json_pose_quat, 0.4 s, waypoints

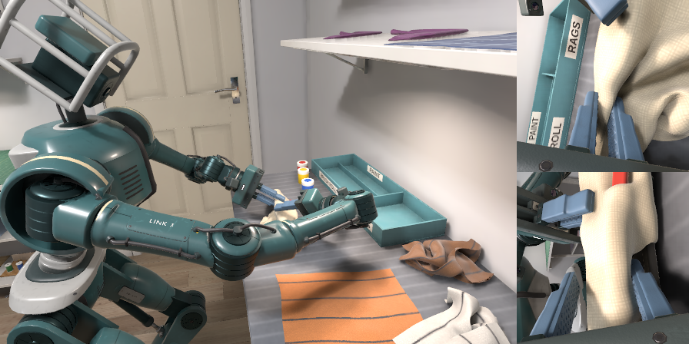R 480 -47 62, -67 65 -37, 48 1 -87, 48. L 480 32 62, 83 -33 -44, -47 0 -88, 11. Base. Camera 345 -774 498, 9 92 -39, 99 -13 -7
{"right": {"position": [0.480, -0.047, 0.062], "rotation": [0.549, -0.694, -0.449, 0.126], "gripper": 0.048}, "left": {"position": [0.480, 0.032, 0.062], "rotation": [0.256, -0.536, 0.659, -0.462], "gripper": 0.011}, "base": [0.000, 0.000, 0.000]}

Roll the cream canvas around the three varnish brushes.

{"right": {"position": [0.493, -0.046, 0.053], "rotation": [0.511, -0.701, -0.492, 0.070]}, "left": {"position": [0.489, 0.033, 0.050], "rotation": [0.196, -0.575, 0.678, -0.415], "gripper": 0.010}}
